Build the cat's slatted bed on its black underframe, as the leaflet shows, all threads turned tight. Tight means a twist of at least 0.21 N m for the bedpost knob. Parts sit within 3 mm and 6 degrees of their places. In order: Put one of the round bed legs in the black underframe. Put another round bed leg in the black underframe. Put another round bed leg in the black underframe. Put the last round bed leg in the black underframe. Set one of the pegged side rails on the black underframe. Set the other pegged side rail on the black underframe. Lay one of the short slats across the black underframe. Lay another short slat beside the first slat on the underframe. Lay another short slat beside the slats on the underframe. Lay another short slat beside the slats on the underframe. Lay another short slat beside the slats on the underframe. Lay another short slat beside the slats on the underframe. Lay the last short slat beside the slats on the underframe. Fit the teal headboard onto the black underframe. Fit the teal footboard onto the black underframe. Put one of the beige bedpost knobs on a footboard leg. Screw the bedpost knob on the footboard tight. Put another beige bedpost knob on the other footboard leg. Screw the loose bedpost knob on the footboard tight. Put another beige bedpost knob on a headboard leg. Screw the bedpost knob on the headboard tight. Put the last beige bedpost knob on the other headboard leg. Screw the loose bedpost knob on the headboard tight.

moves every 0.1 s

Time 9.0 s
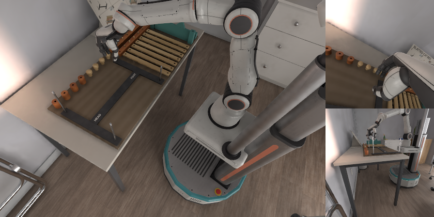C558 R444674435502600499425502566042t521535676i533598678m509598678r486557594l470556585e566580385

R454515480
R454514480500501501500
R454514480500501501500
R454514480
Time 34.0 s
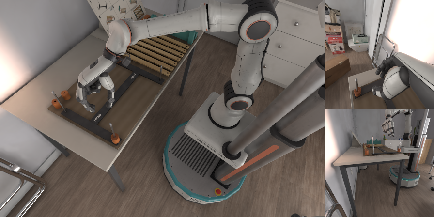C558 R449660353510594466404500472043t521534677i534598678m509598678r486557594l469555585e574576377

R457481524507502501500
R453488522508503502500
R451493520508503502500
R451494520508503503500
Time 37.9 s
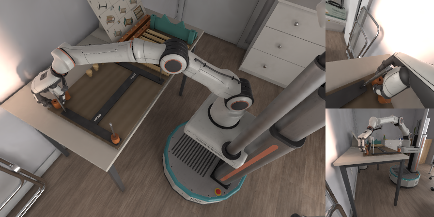C558 R386699377500600500401500484030t521540677i534591678m509592678r486557594l469555585e520618380

Ri500494500m500495500
Rt500501499i500498499m500499499
Rt501514496i499494498m500494497r500500498l501501498
Rt502527491i498489496m499489495r500500496l501501496
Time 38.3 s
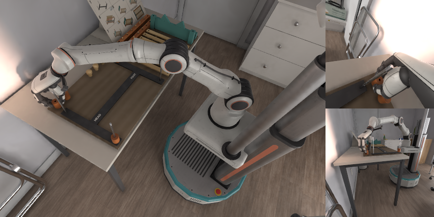C558 R386698377500600500401500484026t522542677i534588678m509590678r486557593l470555584e520618380

Rt503535487i497484494m499484493r500500496
Rt503533488i497483494r500500496l501501496
Rr500500496l501501497
Rr500501496l501501497
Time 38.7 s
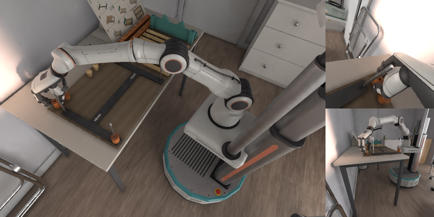C558 R386699377500600500401500484023t522544676i534588678m509590677r486557588l470557579e520618380

R502496500r500501496l500501497
R502488500
R501478500r500501496l500501497
R501466501
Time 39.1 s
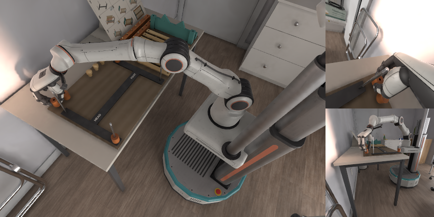C558 R386694377500600500401500484023t522544676i534588678m509590677r486558584l469558575e521617380

R502457500r500501497l500501497
R502450500r499501497
R503449499
R507451496r499502499
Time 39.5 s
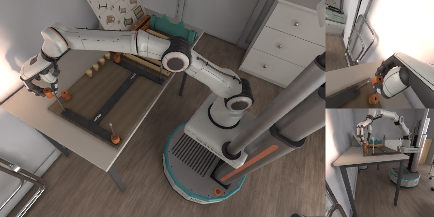C558 R386675377500600500401500484023t522544676i534588678m509590677r486559580l469559573e522615380

R513452491500499500500
R520456485500498500500
R524462481500497499500
R523471482500497499500
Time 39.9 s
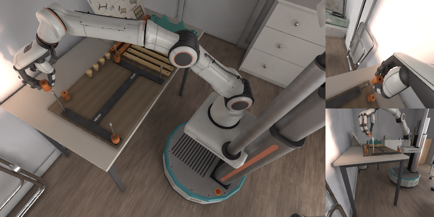C558 R393656372500600500402500482023t522544676i534588678m509590677r485560580l469559573e528607378

R519480486500498499500
R513493492
R508502495500499499500
R504505498
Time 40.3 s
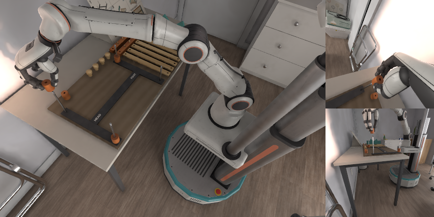C558 R399652368500600500402500480023t522544676i534588678m509590677r485560580l469559573e533600376

hold
hold
hold
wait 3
R502501500499500501500
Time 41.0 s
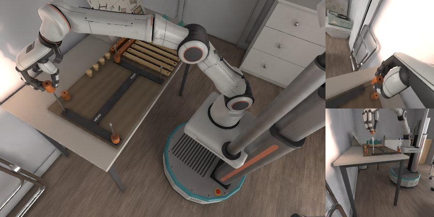C558 R399653368501600500402501479023t522544676i534588678m509590677r485560580l469559573e533601376

R503503499498500502500t502532489r500501499
R503504500498500502500
R503505500
R502505500
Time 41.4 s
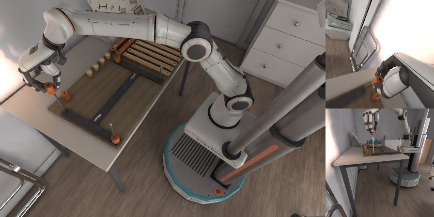C558 R400656368499600498402499479023t521544676i534588678m509590677r486561579l469559572e535598377

R501504500
R501501500
hold
R502499500
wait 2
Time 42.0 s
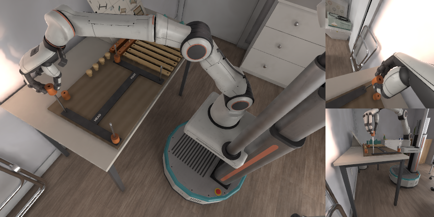C558 R400657367499600498402498479023t521544676i534588678m509590677r486561579l469559572e535598377

hold
R501508500t501525492i498486495m500487495
R501518500499500500500t500520494i498488496m500490496
R501525501496500499500t500517495i498490497m500491497
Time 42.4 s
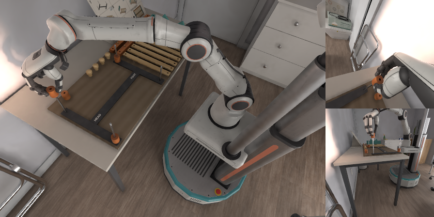C558 R399662367499600497402499479024t521544676i534587678m509590677r486561579l469559572e535598377

R501527503493500499500t501515496i498492498m500492498
R501528504489500499500t501513497i499493498m500493498
R501530504485500498500t501512497m500494498
R501531505484500498500t501511497i499493498
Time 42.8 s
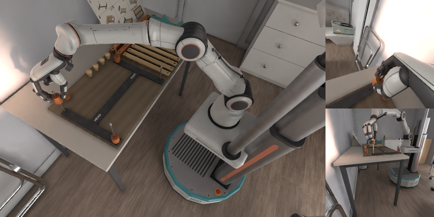C558 R399675368503598480402499479025t521543676i534587678m509590678r486561579l469559572e532602381

R501533505483500498500t501511497i499494498
R501530504485500498500t501510497
R501528504487500498500m500495498
R501529502491500498500t501510498
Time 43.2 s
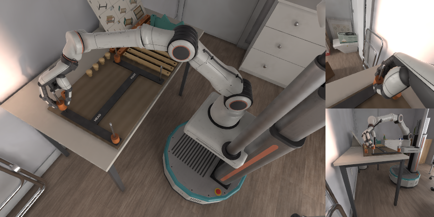C558 R399688368507592460402498480025t521543676i534588678m509590677r486561579l469559572e527609387

R501531502494500499500i498495499
R502524501
R502515500m500496499
R502505500t500509498
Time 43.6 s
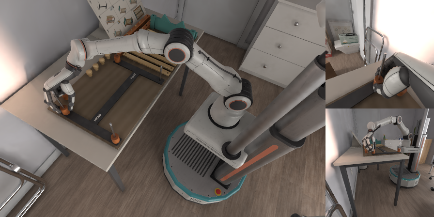C558 R399697368507590457402498479026t521543677i533588678m509590677r486561579l469559572e524613388

Ri499494498
R501500500
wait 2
Rt500507498i499496498m500497499
R501499500t500502500i500498500m500499500
Rt500499500i500501500m500501500
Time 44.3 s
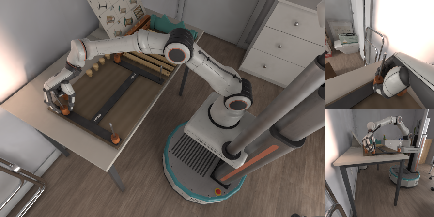C558 R399697368507590457402498480026t521542677i534588678m509590677r486561579l469559572e524613388

Rt500499500i500501500
Rt500499500i500502500m500502500
R502498500t500498500i500502500m500503500
Rt500494500i500507500m500506500r500499502l500499502
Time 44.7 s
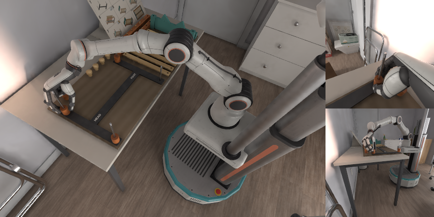C558 R399697368507590457402498480031t521540677i534591678m509593677r486561579l469559572e524613388

Rt500495500i500507500l500500504
Rt500501500i500501500m500499501r500497508l500498504
R500493503501500500500t500499500i500502500m500501501r500498506l501497508
R500486508
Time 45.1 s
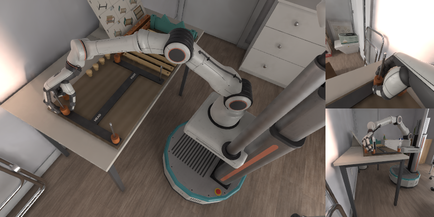C558 R399696369507590458402499480037t521537677i534595678m509596678r486558586l469557578e524613388

R499482512504499501500r500500503l500501504
R498485515508499502500r500500503l501500503
R497488518511499502500r500500503
R496491521514498502500r500500503
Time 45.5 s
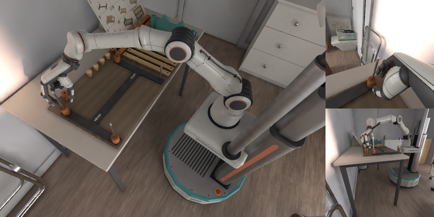C558 R398690376506594467402498478042t521535677i534598678m509598678r486558590l469556584e525612389

R495491523516498502500r500500503
R495490523517498502500l500500501
R496490521516498503500r500499502
R497492517513498502500
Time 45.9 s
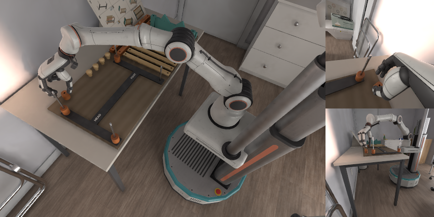C558 R394687387502599490403500475042t521535677i534598678m509598678r486557593l469556585e525612388

R498498512509499502500l501500500
R500506507506499501500
R501507503
R501503501
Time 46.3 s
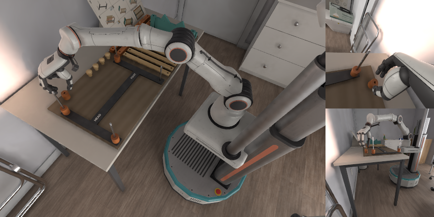C558 R393689391501600499404501473042t521535677i534598678m509598678r486557594l470556585e525612387

hold
hold
hold
R501508500
R501518500
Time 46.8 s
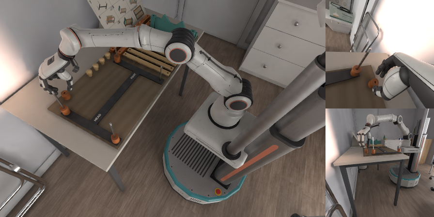C558 R393691391501600499404501473042t521535677i534598678m509598678r486557594l470556585e525612387

R501522500
R501518500t500504500i500496500m500496500
R502510501t500506500i500494500m500494500
R502504501i500494500m500494500
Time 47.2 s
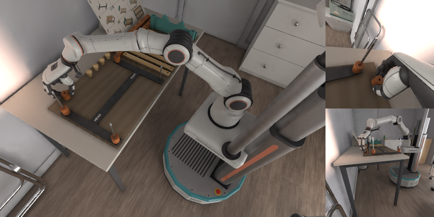C558 R393699391501600499404501473033t521539677i534593678m509593678r486557594l470556585e524614387

Rt500505500i500494500m500494500
Rt500505500i500494500m500494500
Rt500500499i500494500m500498500
Rt501506498i499496499m500496498
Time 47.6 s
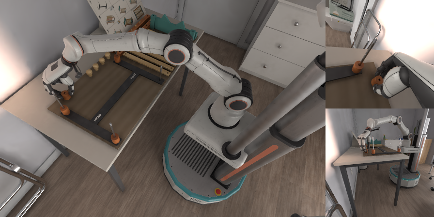C558 R393699391501600499404500473027t521540677i534587679m509589679r486557594l470556585e524614387

Rt502520494i498492496m499490495r500501497l500500497
Rt503532490i498487495m499486494r500500496l501500496
Rt502526492i498489496m499489495r500500496
Rt502525493r500500496l501501496
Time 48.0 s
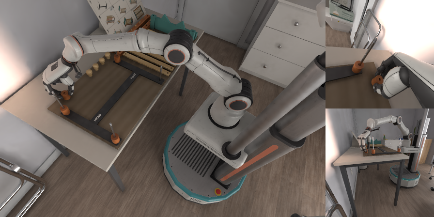C558 R393699391501600499404500473024t521543676i534588678m509588678r486557590l470556581e524614387

Rt502524493r500500496
Rr500501496l501501497
R502497500r500501496l500501497
R504489501
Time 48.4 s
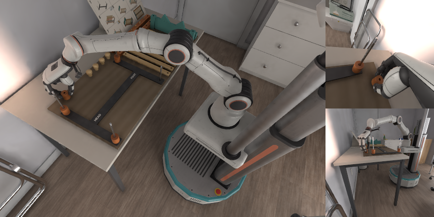C558 R394698391501600499404501473024t521543676i533588678m508588678r486558585l470558576e524614387

R510481502r500501496l500501497
R523480506500499500500t502526492i498487496m500488495r499501496l500501497
R536484509500498500500l500501497
R545486511500497500500t502528491m500487495r499502498l500501498
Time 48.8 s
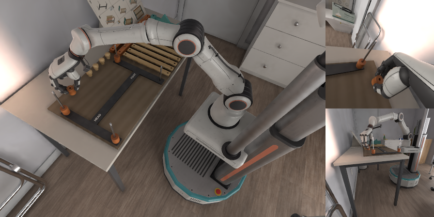C558 R404691394500600499404500472024t521543676i534588678m509588678r486558581l469559573e531604388

R551486512500497499500t503531489i498485495m499485494
R552485513500497499500t503534488i497483494m499484493r500502499
R553486513500497499500r500502499
R553486513499497499500
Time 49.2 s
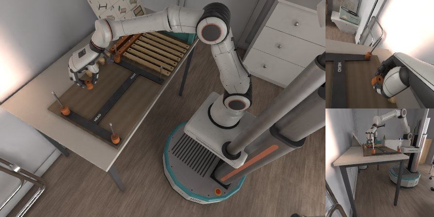C558 R426685400499600500405499468023t521544676i533588678m509588678r486561579l469559572e549589388

R553486512499497498500
R554486513500497498500
R553486513500497498500
R553486513500496498500
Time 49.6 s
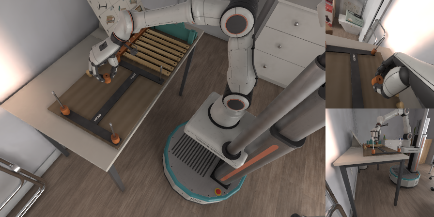C558 R448679407499600500407499464023t521544676i533588678m509588678r486561579l469559572e566580387

R553486513500496498500
R553486513499497498500
R553487513499497498500
R552487513500497498500
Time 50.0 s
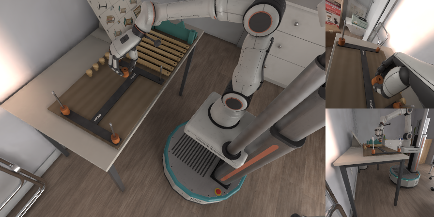C558 R471674413498600499409498460023t521544676i533588678m509588678r486561579l469559572e582575383

R553486513500497498500
R553486513500497497500
R554486513500497497500
R553486513499496498500
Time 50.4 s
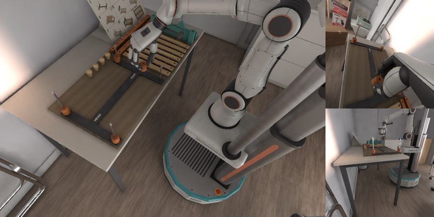C558 R493668419498600499410498456023t521544676i533588678m509588678r486561579l469559572e595573376

R552487513499496498500
R545489512
R538491510500498497500
R526499507
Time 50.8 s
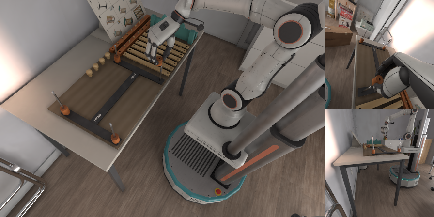C558 R511663424498600499412498453023t521544676i533588678m509588678r486561579l469559572e602574369

R514507504
R506507502
hold
hold
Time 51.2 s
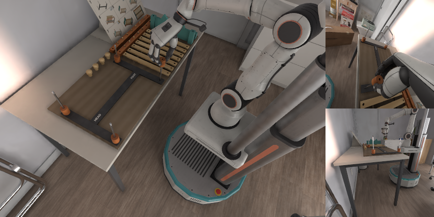C558 R513666425500600499412500453023t521544676i533588678m509588678r486561579l469559572e602574368

R500499500
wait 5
R500500500
hold
Rt502533488
hold
